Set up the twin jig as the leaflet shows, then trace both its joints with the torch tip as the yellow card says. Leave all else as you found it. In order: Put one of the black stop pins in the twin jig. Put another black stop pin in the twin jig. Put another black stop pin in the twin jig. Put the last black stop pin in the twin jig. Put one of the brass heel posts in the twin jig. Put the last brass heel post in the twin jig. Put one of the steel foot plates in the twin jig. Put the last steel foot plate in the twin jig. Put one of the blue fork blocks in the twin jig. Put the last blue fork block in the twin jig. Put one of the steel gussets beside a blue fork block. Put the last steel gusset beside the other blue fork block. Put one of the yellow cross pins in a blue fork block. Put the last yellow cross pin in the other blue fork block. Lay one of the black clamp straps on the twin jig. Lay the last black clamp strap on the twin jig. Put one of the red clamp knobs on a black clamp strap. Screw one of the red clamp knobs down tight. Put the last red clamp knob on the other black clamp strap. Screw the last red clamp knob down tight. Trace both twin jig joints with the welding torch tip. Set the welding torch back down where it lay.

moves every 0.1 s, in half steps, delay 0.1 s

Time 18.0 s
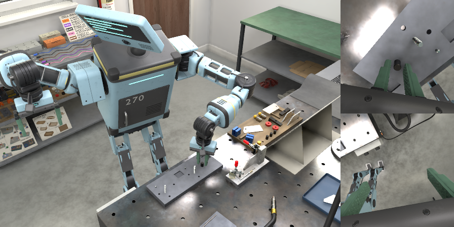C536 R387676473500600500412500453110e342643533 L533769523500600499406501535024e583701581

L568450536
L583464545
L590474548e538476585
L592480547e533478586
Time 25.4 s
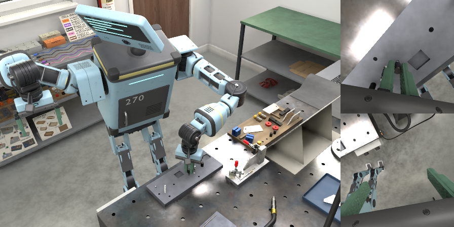C536 R387676473500600500412500453110e342643533 L517770510500600499406500534012e569703565

L500510500
L500510500
L500510500
hold
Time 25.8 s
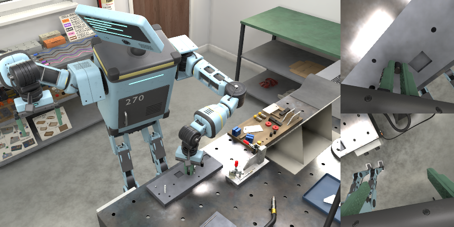C536 R387676473500600500412500453110e342643533 L517772510500600499406501534012e569704565

L500504500
hold
hold
L500500500
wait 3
L500500500500500500512
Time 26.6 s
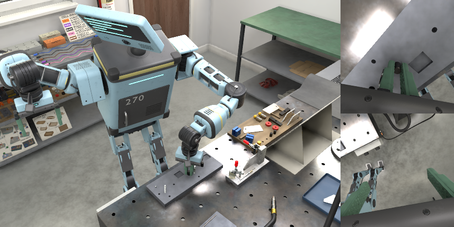C536 R387676473500600500412500453110e342643533 L517773510500600499406501534012e569704565

hold
hold
hold
L500494500
L500476500
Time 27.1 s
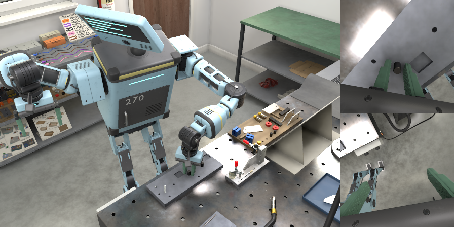C536 R387676473500600500412500453110e342643533 L517773510500600499406501534024e569704565

L503456501
L508436504
L524432515500500500504
L552444530
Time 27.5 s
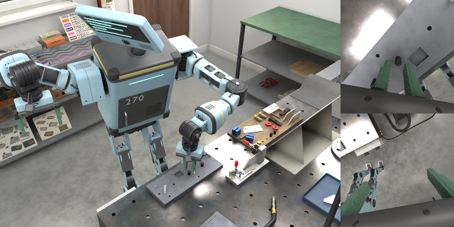C536 R387676473500600500412500453110e342643533 L518764511500600499406501534024e571700566

L575464544e557474560
L587474550e561476573
L591480553e558484579
L591486553e552490581
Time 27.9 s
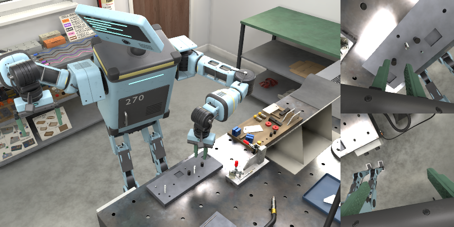C536 R387676473500600500412500453110e342643533 L532754520500600499406501534028e582694578

L589490551e547490584
L591496553
L591500553
L591502553
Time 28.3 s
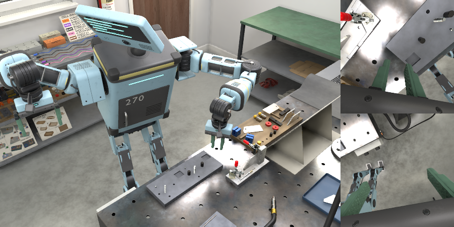C536 R387676473500600500412500453110e342643533 L552752531500600499406500534028e592692597

L591502553
L592502554
L591502553e510492580
L591502553e505490576
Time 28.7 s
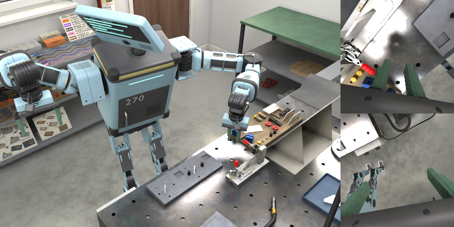C536 R387676473500600500412500453110e342643533 L572752544500600499406500534028e597693617

L592500551e501494569
L592502551
L591506553
L591514553
